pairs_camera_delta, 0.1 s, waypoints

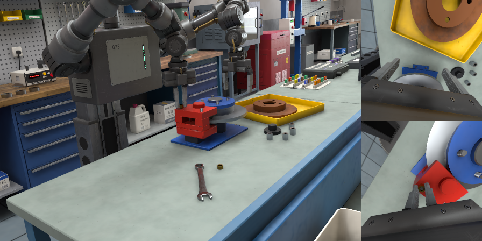R 1 -59 1294, 7 96 28, 97 -13 22, 16. L 238 -136 1505, 7 96 28, 72 15 -68, 110. Base. Camera 459, -7 -96 -29

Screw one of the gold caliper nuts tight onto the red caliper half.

R: position x=+0 y=+0 z=+0 rotation rx=+2.0 ry=+26.8 rz=+8.0 grip=-7 | L: position x=+0 y=+0 z=-1 rotation rx=-0.5 ry=-0.2 rz=+0.7 | base forward=+0 left=+0 turn_left=+0.0
